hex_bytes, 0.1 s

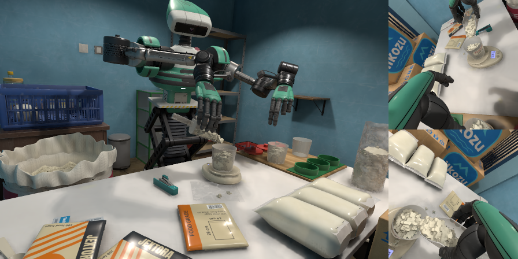R 50 147 712, -13 99 -3, 34 1 -94, 51, tips 17 12 125, 21 78 126, 3 77 126, -14 76 122, -26 74 109. L 321 141 881, 0 100 1, 41 -1 91, 96, tips 15 12 123, 24 -106 124, 6 -106 126, -10 -40 66, -21 -39 60. Base. Camera 1083, 1 22 97, 100 -7 0

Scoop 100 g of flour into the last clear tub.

8EE80E8288008008009F8800800800800800800800800800800800800800800800800800800800800800000800800800800800800800800800800800800800800800800800800
